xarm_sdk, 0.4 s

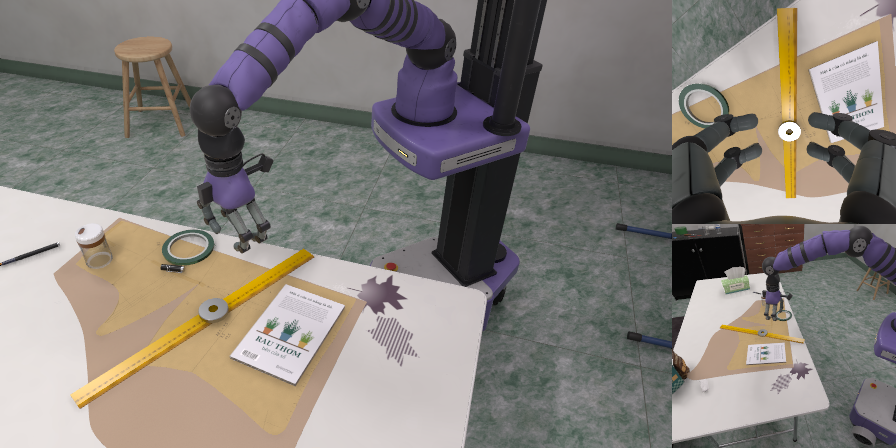R 641 263 135, 0 0 -100, -29 96 0, 49, tips 19 -33 131, 18 32 131, -18 33 131, -18 -33 131. Camera 813 1013 773, -34 -69 -63, -89 45 -1
arm.set_servo_cartesian([641.2, 262.8, 135.1, -179.8, 0.0, -163.3])
arm.set_gripper_position(333)
arm.move_thumb(18.7, -33.0, 131.3)
arm.move_index(18.4, 32.4, 131.4)
arm.move_middle(-18.4, 32.6, 131.4)
arm.move_ring(-18.4, -32.8, 131.4)

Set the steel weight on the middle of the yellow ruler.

finish()
